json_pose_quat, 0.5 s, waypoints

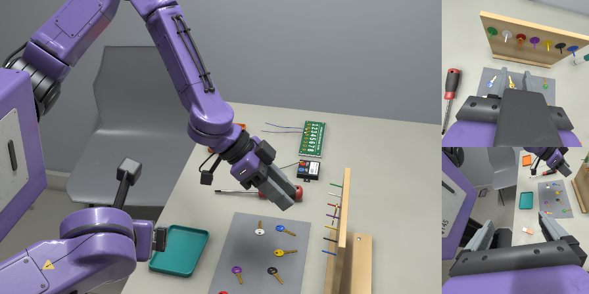R 380 -78 277, -18 81 -56, 98 18 -6, 94. L 577 252 144, 72 0 -69, 1 -100 0, 36. Camera 654 -720 827, -18 84 -51, 98 21 1
{"right": {"position": [0.380, -0.078, 0.277], "rotation": [0.377, -0.577, -0.669, -0.277], "gripper": 0.094}, "left": {"position": [0.577, 0.252, 0.144], "rotation": [0.000, -0.919, -0.003, -0.394], "gripper": 0.036}}

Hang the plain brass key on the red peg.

{"left": {"position": [0.553, 0.251, 0.148], "rotation": [-0.001, -0.920, -0.007, -0.392]}}
